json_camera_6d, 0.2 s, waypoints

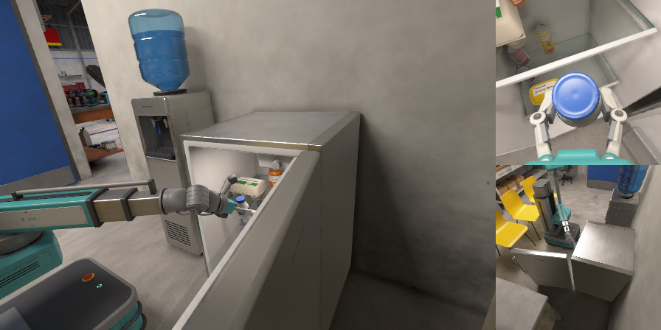R -14 158 869, 72 28 64, 60 22 -77, 44. Camera 1036, -10 -93 -34
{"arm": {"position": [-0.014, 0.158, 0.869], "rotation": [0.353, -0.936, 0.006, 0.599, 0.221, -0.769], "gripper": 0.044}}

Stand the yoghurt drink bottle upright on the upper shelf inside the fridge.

{"arm": {"position": [0.020, 0.142, 0.902], "rotation": [0.349, -0.937, 0.004, 0.599, 0.220, -0.770], "gripper": 0.040}}
